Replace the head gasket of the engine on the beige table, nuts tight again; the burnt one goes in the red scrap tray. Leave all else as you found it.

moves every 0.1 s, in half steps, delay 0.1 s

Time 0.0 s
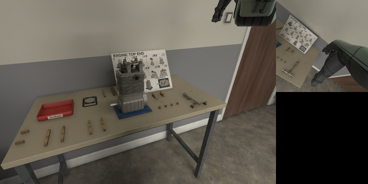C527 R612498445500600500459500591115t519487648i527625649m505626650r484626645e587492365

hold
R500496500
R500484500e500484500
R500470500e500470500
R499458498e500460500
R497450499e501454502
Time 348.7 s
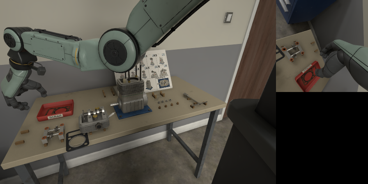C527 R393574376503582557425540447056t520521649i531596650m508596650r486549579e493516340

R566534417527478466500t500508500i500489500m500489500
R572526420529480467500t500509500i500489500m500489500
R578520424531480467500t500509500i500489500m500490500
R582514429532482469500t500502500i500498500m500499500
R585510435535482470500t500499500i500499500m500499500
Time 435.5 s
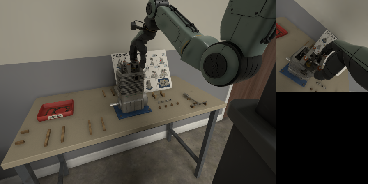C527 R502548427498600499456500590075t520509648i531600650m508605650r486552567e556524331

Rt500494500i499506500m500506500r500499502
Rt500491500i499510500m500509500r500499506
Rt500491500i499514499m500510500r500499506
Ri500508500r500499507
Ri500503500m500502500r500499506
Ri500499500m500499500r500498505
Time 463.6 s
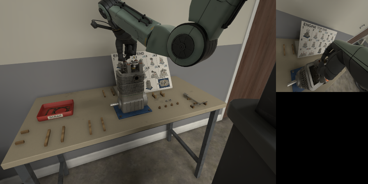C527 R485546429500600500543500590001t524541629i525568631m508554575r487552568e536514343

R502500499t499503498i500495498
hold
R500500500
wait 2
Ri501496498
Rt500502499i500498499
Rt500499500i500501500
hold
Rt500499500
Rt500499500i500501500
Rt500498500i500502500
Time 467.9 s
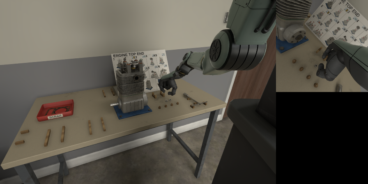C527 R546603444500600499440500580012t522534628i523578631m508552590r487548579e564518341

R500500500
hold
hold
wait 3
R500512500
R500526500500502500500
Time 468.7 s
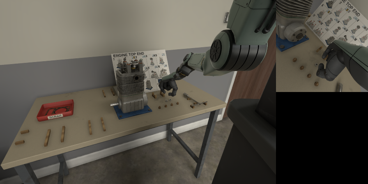C527 R546603444500600500440500580012t522534628i523578631m508552590r487548579e564518341

R502538499
R503542501500502500500
R502538499
R502530499
R500520500
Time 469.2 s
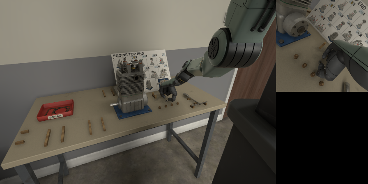C527 R547613444500600500441500581012t522534628i523578631m508552590r487548579e564517345

R500512500
R500506500
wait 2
Rt500503500i500497500
Rt500505500i500495500
Ri501495500
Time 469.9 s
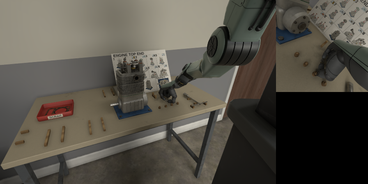C527 R547616444500600500441500581012t522534628i523578630m508552590r487548579e564516347

Ri500495500
Ri500495500
Rt500501500i500496500
Rt500502500i500496500
Rt501500500i500500501
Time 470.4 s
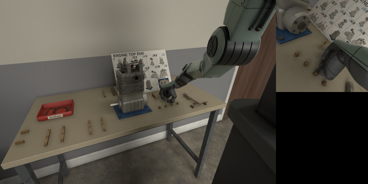C527 R547616444500600500441500581003t522539628i524570630m508552590r487548579e564517347

Rt500501499i500499499m500500499
Rt501503498i501497498m500500496r500500497
Rr500500496
Rt501504499i501496499m500500496
R500496500t500504499m500500496r500500497
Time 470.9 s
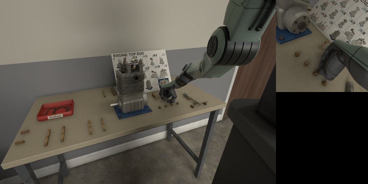C527 R547616443500600500441500581001t522540628i525569630m508552587r487548578e564517347

R500490500m500500496r500500497
R496480502500498500500t500504499i500496499m500500496r500500497
R493468503498496501500m500500496r500501497
R486452508496488502500m500500496r500501497
R476434515495478502500
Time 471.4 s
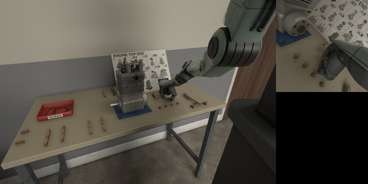C527 R546613444500600500440500580001t522541628i525568631m508552581r487548573e564517345

R466418517495468502500i501495498m500501497r500501497
R463408514493462503500
R465400511490460502500
R469396505490458502500m500501499r500502499
R474394496492458501500
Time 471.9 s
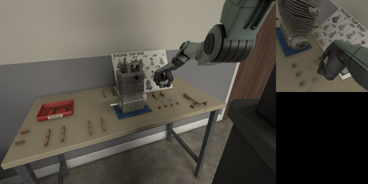C527 R537588447499600494419503559001t522540628i525568631m508553576r487550568e563515352

R480394489491458500500
R486394482490456498500
R491394480492456497500
R484406479494462496500
R465424480497468497500
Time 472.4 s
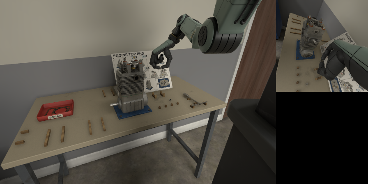C527 R533559443505599489403507521001t522540629i525568631m508554575r487552568e562511362

R441446484501474502500
R416464489504482505500
R402474486508486508500
R396480482510488509500
R411482480508490509500
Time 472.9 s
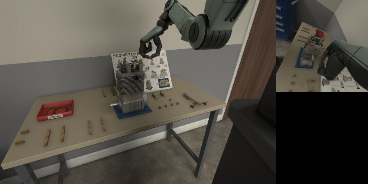C527 R515545439505600494400505500001t522540629i525568631m508554575r487552568e555509365

R432486484506492508500
R458490490505496507500
R485496496
R499500498
hold
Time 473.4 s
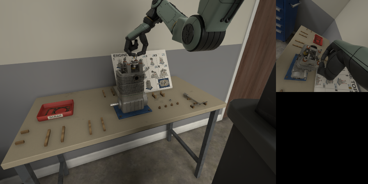C527 R498542435500600500400500494001t522540629i525568631m508554575r487552568e550509363

hold
R500504500
R497510499
R497512499
R498510501
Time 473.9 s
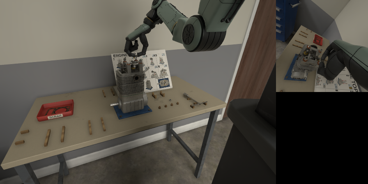C527 R498543435500600500400500494001t522540629i525568631m508554575r487552568e550510363

R500506500
R500504500
R499504498
R501504497
R502502499
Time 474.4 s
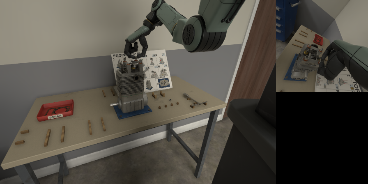C527 R498545435500600500400500494001t522540629i525568631m508554575r487552568e550510362

R503502501
R501504502
hold
R500504500
hold
R500504500
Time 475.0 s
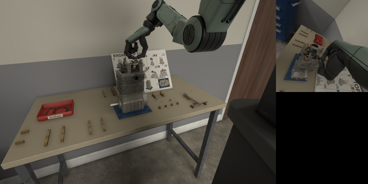C527 R498545435500600500400500494002t522540629i525568631m508554575r487552568e550510362

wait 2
R502504499500520500500
R503506501500544500500
R504504500500562500500
R504504500500574500500
R504502498500576500500
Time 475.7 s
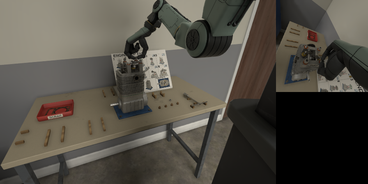C527 R498546436500600500403500523001t522541628i525568631m508554575r487552568e552513355

R504502498500574500500
R504502500502572499500
R504502498502568499500
R504502498502568499500
R504502498502566499500
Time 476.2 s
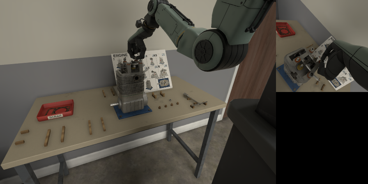C527 R499546435500600499440501580001t522541628i525568631m508554575r487552568e553518340

R503502497502566499500
R503502497500566500500
R503502497500566500500
R503502497499568498500
R503502497499572498500
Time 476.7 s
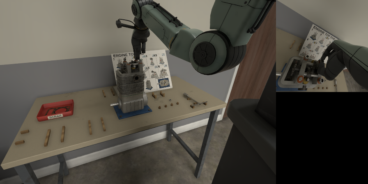C527 R500546435499600500500500600001t522541628i525568631m508554575r487552568e549518338

R502502495502564499500
R501502497501536497500
R502502499499510498500
hold
hold
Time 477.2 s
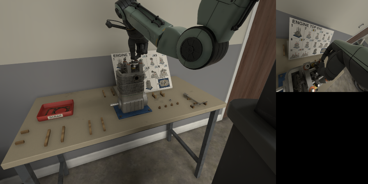C527 R500546435500600500543500590001t522541628i525568631m508554575r487552568e543516342

R500500500500500500500t501504500i501495497
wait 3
Rt501503499i501496498
Rt500501499i500499499
Rt500499500i500501500
hold
Rt500499500i500501500
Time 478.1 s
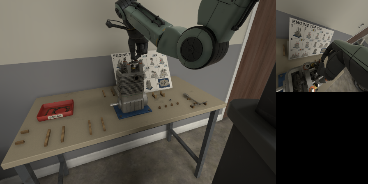C527 R500546434500600500543500590004t522539629i525569631m508554575r487552568e543516342

Rt500499500i500501500
Rt500497500i499503500
Rt500493500i499509500m500499504r500498503
Rt500494500m500498508r500497507
Rt500498500i499505500m500498509r500497508
R500498500m500499508r500499507
R500490500m500500506r500500505
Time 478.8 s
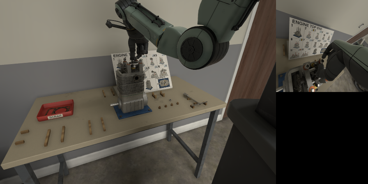C527 R500546434500600500543500590013t522533629i524578631m508552583r487549574e543516342

R502482499497496499500
R512476503490488498500m500501502r500500502
R524474509485478496500t500501500
R538478516479464496500
R549484522474452496500
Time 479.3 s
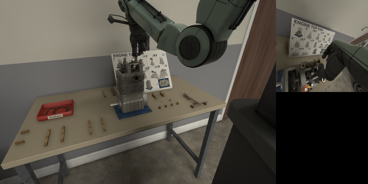C527 R502542435502600496537503593012t522534629i523578631m508552589r487549579e543515345

R555504526476444495500
R557526530480440498500
R555556531486444502500
R550582529491452504500
R547600523496460506500
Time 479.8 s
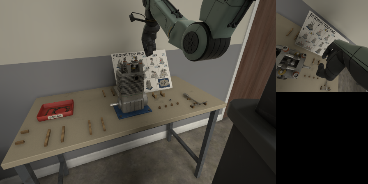C527 R518546442513597478484524596012t522535629i523578631m508553589r487549579e549514352

R547604519500464511500
R551604513504468514500
R556602508508472514500
R559602505511476515500
R561600500515482515500
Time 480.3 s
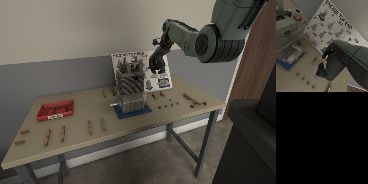C527 R532574447511598481450522584012t522535629i523578631m508553589r487549579e558515350

R566598495519488514500
R570594489520494511500
R561576489517498508500
R547558488512500503500
R529534492509502500500
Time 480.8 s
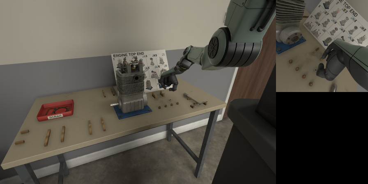C527 R549598447500600496439503580012t522535629i523578631m508553589r487549579e565517346

hold
R499502498
hold
hold
hold
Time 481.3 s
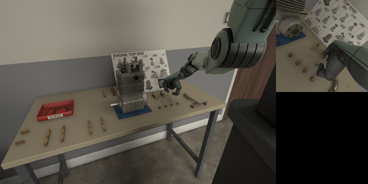C527 R552603446500600500440500580012t522535629i523578631m508553589r487549579e566517344

hold
R500500500
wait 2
R500512500
R502526499
R503536501
R503542501
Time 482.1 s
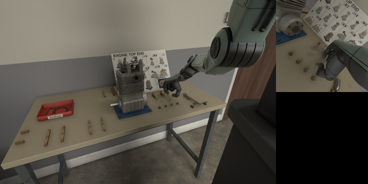C527 R553607446500600500440500580012t522535629i523578631m508553589r487549579e566517345

R501540497500498500500
R501530497
R502520499
R501514497t500499500
hold
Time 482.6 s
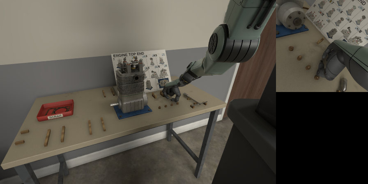C527 R553615446500600500439500580010t522537628i523578631m508553589r487549579e567515351

hold
Rt500496501
Rt500495501
Rt500498501i500498500
Rt500502501i501495500
Ri501495500
Rt500502501i501495500
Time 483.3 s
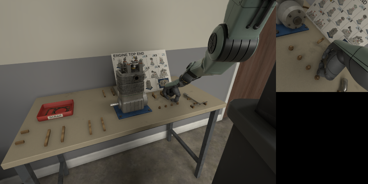C527 R553615446501600500439501580007t522538628i523576631m508553589r487549579e567515351

Ri500495500
Rt500501500i500495500
Rt500503500i500495500
Rt500500499i500499499
Rt501502498i501498498m500500497r500500497
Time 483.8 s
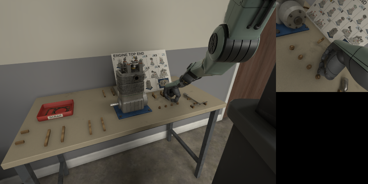C527 R553616446500600500439500580002t522540629i524570631m508553589r487549579e567515351

Rt501503498i501497498m500500496
Rt501504498i501495498r500500496
Rm500500496r500500497
Rm500500496r500500497
R500494500m500500496r500500497
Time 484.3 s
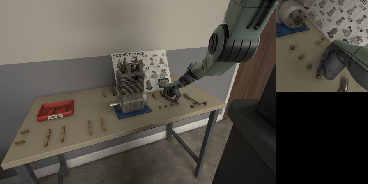C527 R553616446500600500439500580001t522541628i525569630m508553585r487549575e567515351

R499486503m500500496r500501497
R495472504
R488456507501498502500m500500497r500501497
R475438513500492504500m500501497r500501497
R461422521501486506500
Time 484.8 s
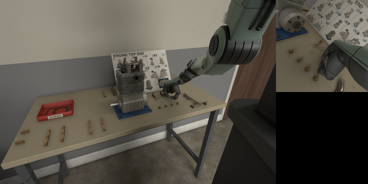C527 R552611446500600500439500579001t522541628i525569630m508553579r487550571e566516348

R453408523501484508500m500501498r500501498
R451402517501484508500
R449400509501482506500
R451398502500482504500
R452396495500482504500
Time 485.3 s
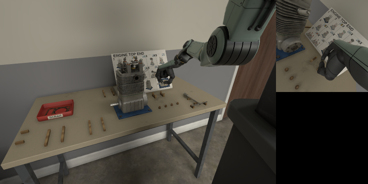C527 R539584451494600502428495569001t522541628i525569630m508554576r487551568e564516348

R453396488499482503500
R455398478498482501500
R459398472498480501500
R462400462498480501500
R461408456497480499500
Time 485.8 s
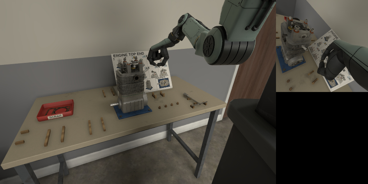C527 R526555446493600501417493555001t522541628i525569630m508554576r487551568e562516348

R450428450498474496500
R436450447498468496500
R419474444498462496500
R408494440498456496500
R406506434498454496500
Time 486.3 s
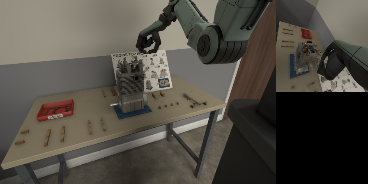C527 R513538434496600500407496535001t522541628i525569630m508554576r487551568e557516349

R412512434499454498500
R434516444501462497500
R456516458501474497500
R477510477
R493504494499496503500
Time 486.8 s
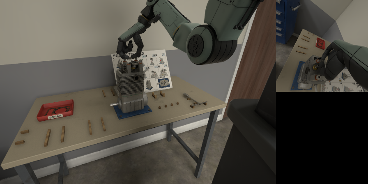C527 R491541416501600501400501495001t522541628i525569630m508554576r487551568e550515348

hold
hold
R500504500
R500510500
R500512500
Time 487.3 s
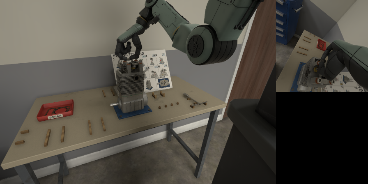C527 R490542415500600500400500493001t522541628i525569630m508554576r487551568e550515348

R500510500
R500508500
hold
R499502498
R501504497
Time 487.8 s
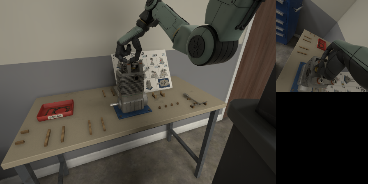C527 R490545415500600500400500493001t522541628i525569630m508554576r487551568e551516347

R502504499
R501504502
R501506502
R499506503
R501508502t501503500
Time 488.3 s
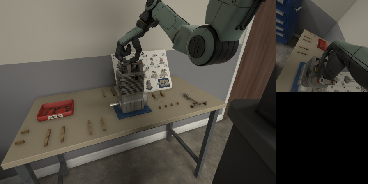C527 R490545415500600500400500493001t522541627i525569630m508554576r487551568e551516347

hold
R502502499
hold
hold
R502504499500522500500
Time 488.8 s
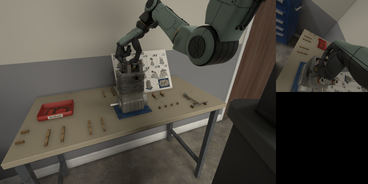C527 R490546415500600500400500493001t523541628i525569630m508554576r487551568e551516347

R504504498500544500500
R504504498500560500500
R504504498500572500500
R505504498500574500500
R505504498502570499500
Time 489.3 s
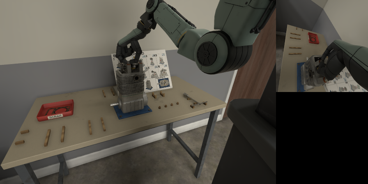C527 R490546415500600500404500529001t523541628i525569630m508554576r487551568e554519337

R504504498502568499500
R503502497502566499500
R505502496502566499500
R503504497500566500500
R503502497500564500500
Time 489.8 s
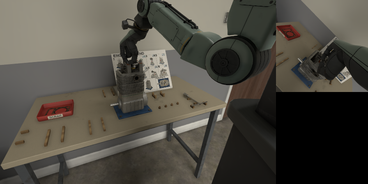C527 R491546415500600500448501586001t523541628i525569630m508554576r487551568e556520327

R502502495502566499500
R502502495502570499500
R502502495500572500500
R500504496499576498500
R500502496499570498500
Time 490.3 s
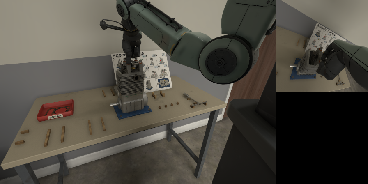C527 R491546414499600500511500599001t523541628i525569630m508554576r487551568e551520329

R500502496499540498500
R501502497499512498500
hold
hold
R500500500500500500500
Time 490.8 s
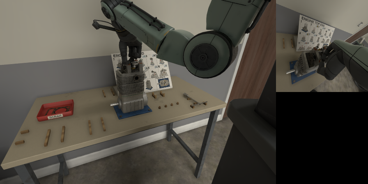C527 R491546414500600500543500590001t523541628i525569630m508554576r487551568e544518333

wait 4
R500500500
hold
hold
Rt499503499i500497499
Rt500501499i500499499
Rt501500500i501500500
Rt500499500i500501500
Rt500499500
Rt500499500i500501500
Rt500497500i500502500
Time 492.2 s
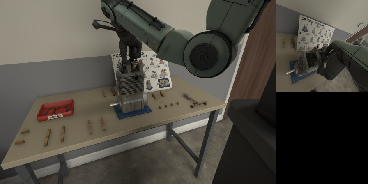C527 R491546414500600500543500590004t523539629i525570630m508554576r487551568e544518333

Rt500494500i499508500m500499503r500499502
Rm500499507r500499506
Rt499498500r500497508
Rm500500507r500498508
R500496500m499500507r500499506
R499492498
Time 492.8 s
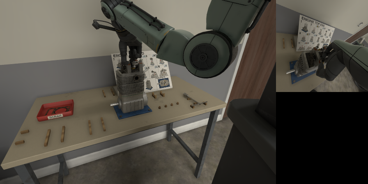C527 R491546414500600500543500590012t522535629i524578630m508553583r487548576e544518333

R499482498m500500504r500500502
R500470500
R502460499
R502456499
R500460500
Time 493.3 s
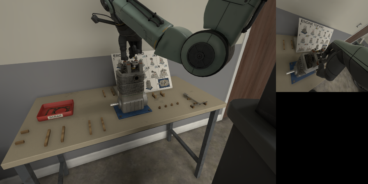C527 R491540414500600500543500590012t522535629i524578630m508553590r487548579e543518334

R500468500
R500484500
R500496500
hold
hold
